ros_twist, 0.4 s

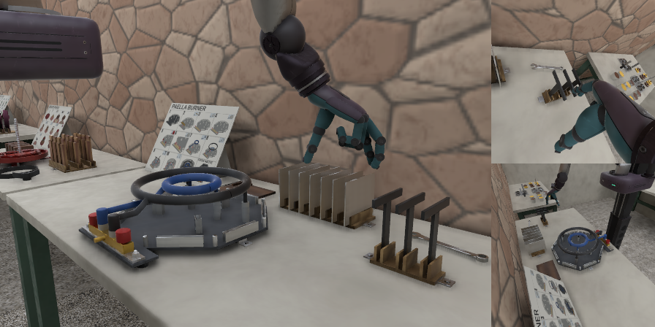R 494 -252 1039, 0 6 -100, 64 -77 -5, 96, tips 15 -12 123, 24 104 125, 6 107 125, -10 40 66, -21 39 60. Base. Camera -110 -638 1189, 67 71 -22, 72 -69 -2

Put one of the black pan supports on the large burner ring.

twist: {linear: {x: 0.047, y: -0.027, z: 0.021}, angular: {x: -0.03, y: 0.01, z: -0.37}}
gripper: {position: 0.065}
thumb: {thumb_x: 0.002, thumb_y: 0.049, thumb_z: 0.004}
index: {index_x: 0.000, index_y: -0.056, index_z: 0.001}
middle: {middle_x: 0.000, middle_y: -0.052, middle_z: 0.000}
ring: {ring_x: 0.000, ring_y: 0.000, ring_z: 0.000}
little: {little_x: 0.000, little_y: 0.000, little_z: 0.000}
cmd_vel: {linear: {x: 0.000, y: 0.000}, angular: {z: 0.000}}
